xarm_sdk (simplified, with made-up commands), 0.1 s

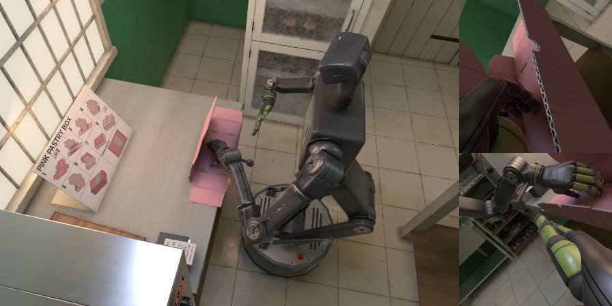R 198 -164 867, -68 69 -23, 71 70 -2, 28, tips 55 104 74, 26 141 100, 4 153 103, -17 145 98, -40 123 85. L 440 25 806, 45 3 -89, -16 99 -5, 70, tips 10 -4 124, 19 -89 125, 4 -89 125, -13 -90 122, -28 -92 108. Base. Camera 252 847 2075, 8 -56 -83, -98 -21 4
right.set_servo_cartesian([198.4, -164.2, 867.2, -176.1, -76.8, 130.6])
right.set_gripper_position(246)
right.move_thumb(55.1, 104.4, 73.9)
right.move_index(26.2, 141.5, 99.6)
right.move_middle(4.1, 153.0, 103.0)
right.move_ring(-17.3, 145.0, 97.5)
right.move_little(-39.8, 123.3, 84.8)
left.set_servo_cartesian([440.3, 24.6, 806.3, -176.9, 26.5, -169.2])
left.set_gripper_position(618)
left.move_thumb(9.8, -4.2, 123.9)
left.move_index(19.3, -89.3, 124.7)
left.move_middle(4.1, -88.7, 125.1)
left.move_ring(-12.7, -89.5, 121.7)
left.move_little(-27.8, -91.6, 108.4)
base.move(0.0, 0.0, 0.0)

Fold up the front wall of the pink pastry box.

right.set_servo_cartesian([197.2, -175.4, 862.5, -187.7, -68.7, 143.7])
right.set_gripper_position(241)
right.move_thumb(55.2, 104.7, 74.1)
right.move_index(27.2, 143.2, 97.0)
right.move_middle(3.9, 153.9, 101.9)
right.move_ring(-17.4, 144.6, 97.9)
right.move_little(-39.9, 123.3, 84.4)
left.set_servo_cartesian([438.9, 26.3, 798.0, -176.9, 25.7, -169.1])
left.set_gripper_position(609)
left.move_thumb(15.2, -6.1, 123.8)
left.move_index(20.5, -89.1, 124.9)
left.move_middle(4.1, -88.9, 125.1)
left.move_little(-27.8, -91.4, 108.4)
base.move(-0.1, 0.0, 0.0)
